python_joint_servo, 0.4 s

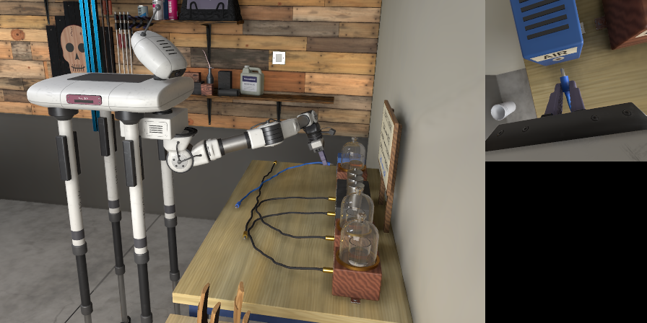R joints -12 105 -100 65 -94 81 78, 784 451 46, 38 1 -92, 0 -100 -1, 14. Torso joints 544. Base. Camera 822 -1597 728, -20 93 -32, 98 21 1
arm.servo_j([-0.212, 1.828, -1.752, 1.135, -1.644, 1.412, 1.354])
arm.gripper.move(0.014)
torso.move(0.544)
base.move(0.000, 0.000, 0.000)

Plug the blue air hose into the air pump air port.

arm.servo_j([-0.216, 1.837, -1.780, 1.151, -1.703, 1.378, 1.386])
arm.gripper.move(0.000)
